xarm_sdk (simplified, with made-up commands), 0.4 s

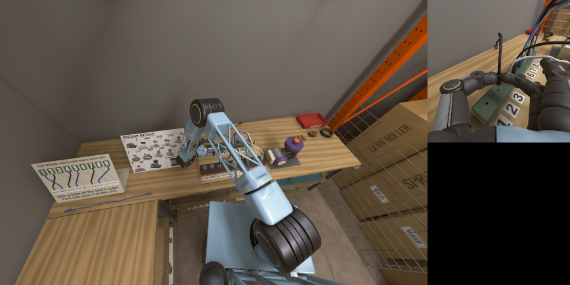R 684 253 107, 73 -65 -20, -67 -75 -1, 6, tips 0 -15 157, 30 93 177, 0 14 161, -30 93 177. Base. Head 3 53. Camera 14 208 998, 60 3 -80, 5 -100 0
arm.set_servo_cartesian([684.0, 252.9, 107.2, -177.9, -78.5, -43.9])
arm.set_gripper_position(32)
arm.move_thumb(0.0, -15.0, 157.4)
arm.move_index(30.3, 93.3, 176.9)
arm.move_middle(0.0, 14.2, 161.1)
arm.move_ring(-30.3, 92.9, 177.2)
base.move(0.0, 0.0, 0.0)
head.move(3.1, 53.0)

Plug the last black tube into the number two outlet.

arm.set_servo_cartesian([683.6, 253.1, 104.3, -177.8, -79.6, -44.0])
arm.set_gripper_position(0)
arm.move_thumb(0.0, -6.3, 151.8)
arm.move_index(30.3, 92.9, 176.9)
arm.move_middle(0.0, 2.2, 155.0)
arm.move_ring(-30.3, 93.5, 176.6)
